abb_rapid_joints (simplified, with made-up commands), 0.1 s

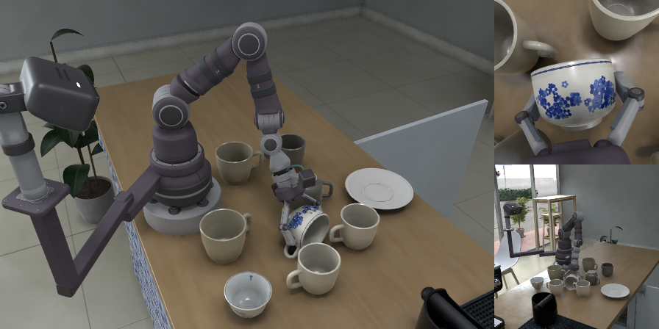R joints -27 44 -15 131 13 -18 -136, 279 -11 34, 49 -23 -84, -41 -91 2, 81. Camera 395 -651 654, -29 76 -58, 94 35 -1
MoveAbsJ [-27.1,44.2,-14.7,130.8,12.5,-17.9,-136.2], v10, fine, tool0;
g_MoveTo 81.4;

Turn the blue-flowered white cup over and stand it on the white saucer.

MoveAbsJ [-18.9,41.1,-15.6,121.2,0.8,2.5,-148.5], v400, fine, tool0;
g_MoveTo 78.6;
